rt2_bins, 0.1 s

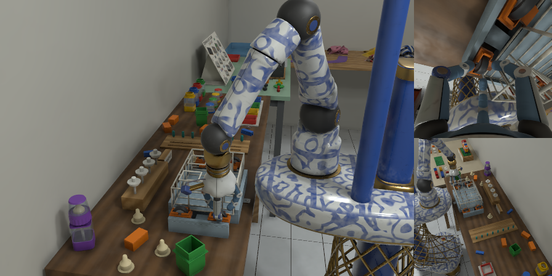R 303 216 72, 1 -26 -97, 6 -96 26, 37, tips 0 -27 147, 23 13 146, -23 13 147. Base. Camera 122 1087 686, 22 -89 -41, -97 -24 -1

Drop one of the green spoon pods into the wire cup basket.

0 128 133 139 128 129 132 156 128 124 128 132 130 128 124 130 128 128 128 128
